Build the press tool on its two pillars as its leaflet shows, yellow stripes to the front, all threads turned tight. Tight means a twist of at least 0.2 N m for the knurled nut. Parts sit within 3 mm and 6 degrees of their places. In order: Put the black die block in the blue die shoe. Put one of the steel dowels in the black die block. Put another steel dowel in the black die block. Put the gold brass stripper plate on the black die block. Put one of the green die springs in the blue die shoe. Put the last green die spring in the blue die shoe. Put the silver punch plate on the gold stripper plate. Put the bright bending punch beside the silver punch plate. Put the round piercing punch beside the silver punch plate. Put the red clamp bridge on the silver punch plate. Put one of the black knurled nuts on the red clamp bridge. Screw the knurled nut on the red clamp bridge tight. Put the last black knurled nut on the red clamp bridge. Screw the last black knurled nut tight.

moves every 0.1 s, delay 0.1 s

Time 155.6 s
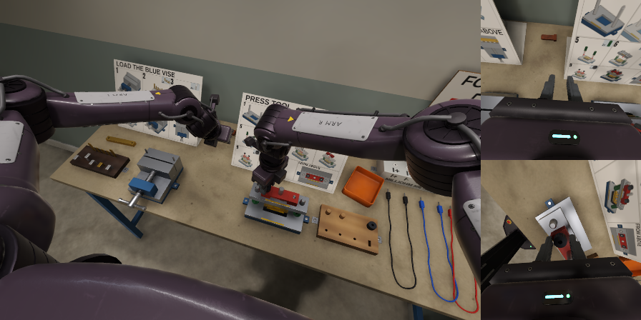C552 R525652342501600500561500579033e566545291 L488642387518584551594500467024e413553319

R500498499500449500500e496501500
R500499498500449500500e497502501
R501498499500450500500
R501499498499449500500
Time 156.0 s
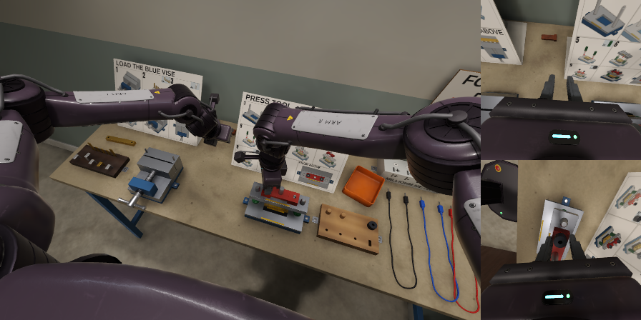C552 R525652342501600500488500599033e566545291 L488641387518584551594500467024e413553318

R501499498499451500500
R501499498500469500500
hold
hold
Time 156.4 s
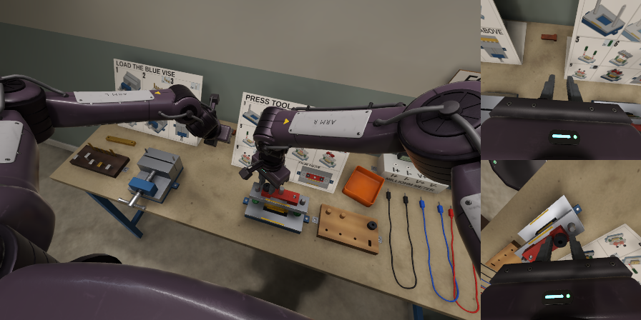C552 R525652342501600500436501576033e563539291 L488641387518584551594500467024e413553318

hold
hold
R501499498500500500467
hold
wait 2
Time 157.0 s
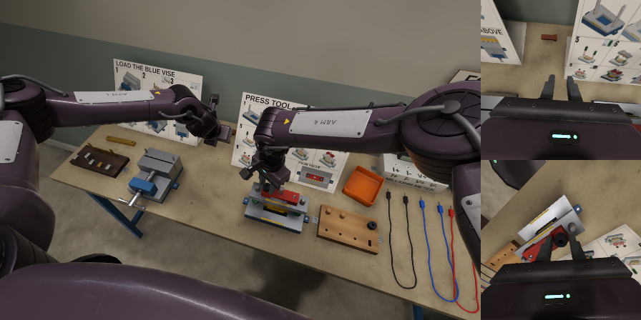C552 R525652342501600500436501577033e563539291 L488641387518584551594500467024e413553318

hold
hold
R500499499500503501500
R500499499500521501500
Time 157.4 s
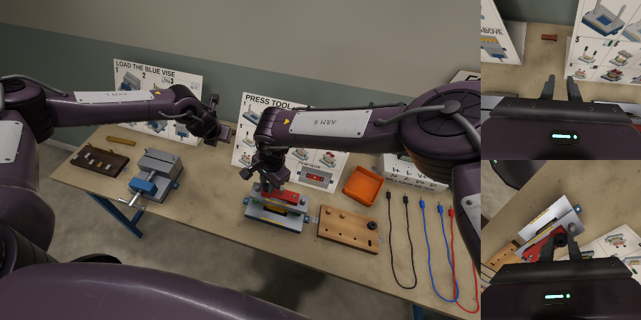C552 R525652342501600500436501577025e563539291 L488641387518584551594500467024e413553318

R500499499501541500500
R500500499501551500500
R500500499501553500500
R500500499501553500500
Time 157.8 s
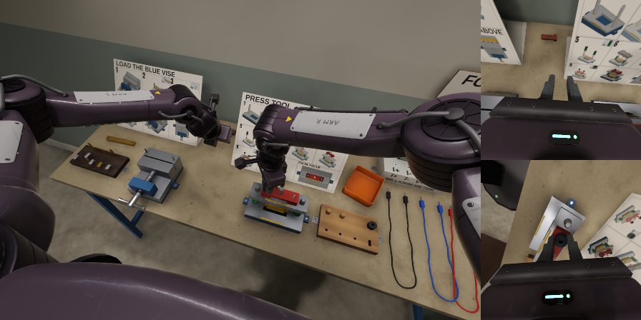C552 R525652342501600499483501599025e565544291 L488641387518584551594500467024e413553319

R500500499501553500500
R500500499501553500500
R500500499501554500500
R500500499501553500500
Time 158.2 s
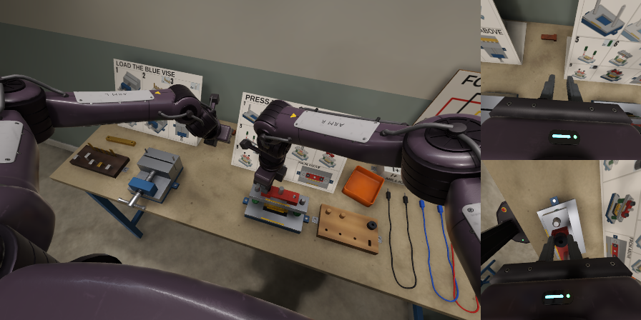C552 R525652342501600499561500579025e568551291 L488641387518584551594500467024e413553319

R501500499501553500500
R501500499501553499500e498508499
R501501499501553499500e497501500
R501501499501553499500e496500501
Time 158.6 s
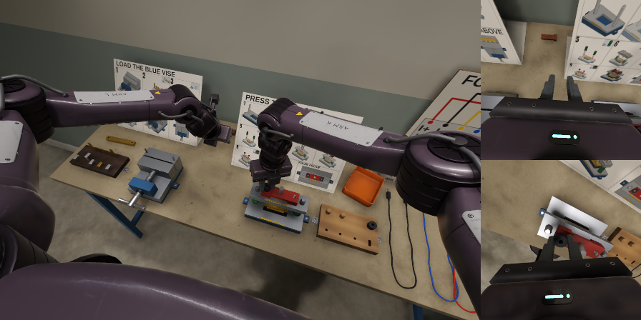C552 R525652342500600499600500509025e570556290 L488641387518584551594500467024e413553319

R501501499501553499500e495502501
R501501499501553499500e496502500
R501501499501553499500e496501500
R501501499501553499500e496502500
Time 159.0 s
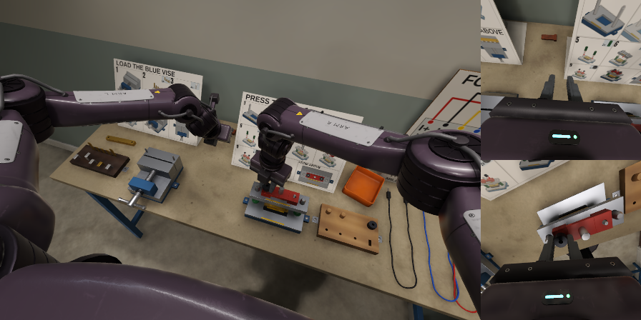C552 R525652342500600499575499433025e570556290 L488641387518584552594500467024e413553319

R501501499500553499500e494502500
R501501499500553500500e493501502
R501501499501553500500e496502501
R501502499501553499500e497502499
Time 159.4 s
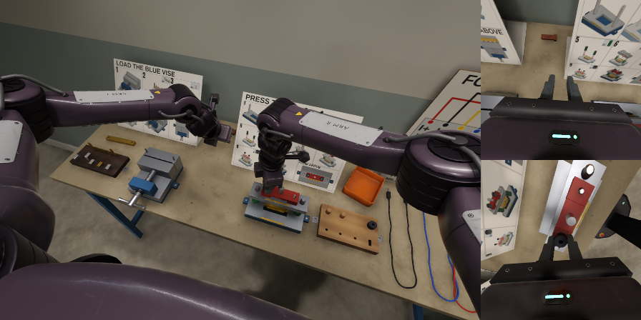C552 R525652342500600499502499400025e570556290 L488641387518584551594500467024e413553319

R501502499500553500500e495502501
R501502499501553500500e496503501
R501502499501553500500e497502501
R501502499501553500500e495502502
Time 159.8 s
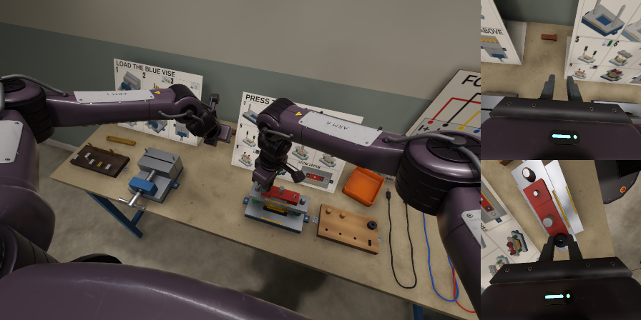C552 R525652342501600500428500430025e570556290 L488641387518584552594500467024e413553319

R501502499501553499500e497504499
R501502499501554500500
R501502499501551500500
R501502499500532500500
